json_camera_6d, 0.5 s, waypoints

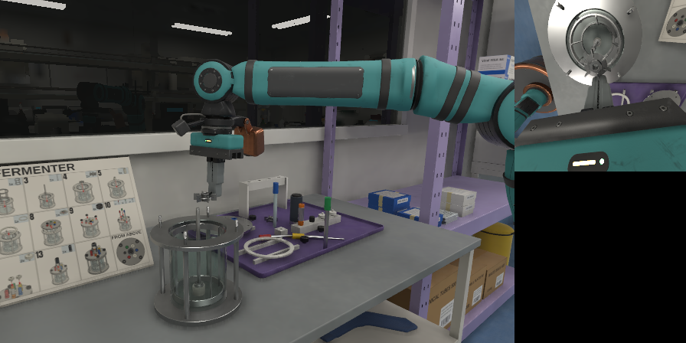R -90 41 745, -5 99 15, -81 -12 57, 0. Base. Camera 1212, 2 -98 -19
{"arm": {"position": [-0.090, 0.041, 0.745], "rotation": [-0.583, 0.095, -0.807, -0.811, -0.124, 0.572], "gripper": 0.000}, "base": [0.000, 0.000, 0.000]}

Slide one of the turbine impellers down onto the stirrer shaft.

{"arm": {"position": [-0.102, 0.049, 0.730], "rotation": [-0.583, 0.090, -0.808, -0.811, -0.124, 0.571], "gripper": 0.000}, "base": [0.000, 0.000, 0.000]}
